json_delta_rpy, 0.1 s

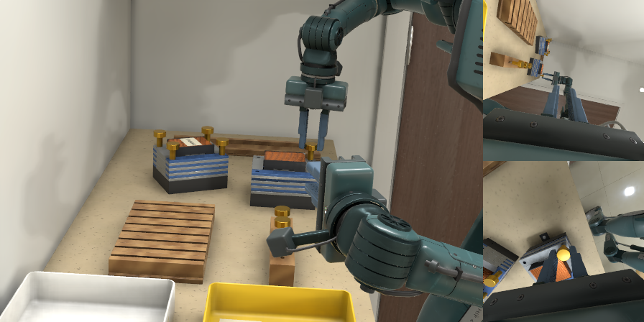R 290 -310 101, 2 1 -100, -93 37 -1, 24. L 411 212 219, 9 -100 1, 1 1 100, 17. Base. Camera 646 1118 553, -15 -94 -32, -99 14 5

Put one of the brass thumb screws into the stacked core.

{"right": {"rotation": {"roll": -0.1, "pitch": 0.0, "yaw": -0.3}, "grip": 0.13}}
